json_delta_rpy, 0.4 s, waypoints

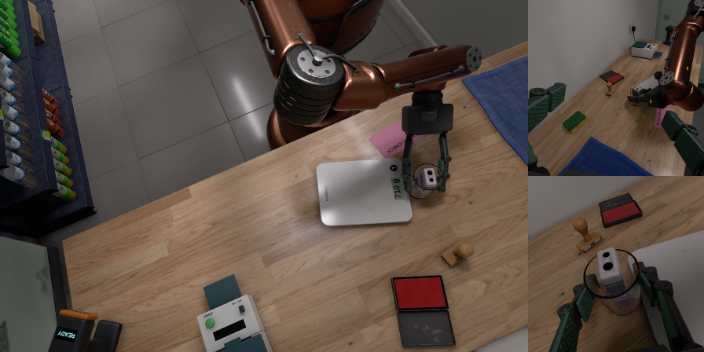R 629 -237 56, 64 -52 -56, -64 -77 -1, 61. L 623 111 366, 25 -89 -38, -94 -12 -32, 138. Camera 665 -631 842, -36 14 -92, 63 77 -13

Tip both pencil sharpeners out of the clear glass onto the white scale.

{"right": {"position": {"x": -20.5, "y": -27.5, "z": 0.8}, "rotation": {"roll": -0.6, "pitch": 0.5, "yaw": -0.4}, "grip": 0.32}, "left": {"position": {"x": -1.2, "y": -1.4, "z": 1.1}, "rotation": {"roll": 0.1, "pitch": -0.1, "yaw": 0.0}}}
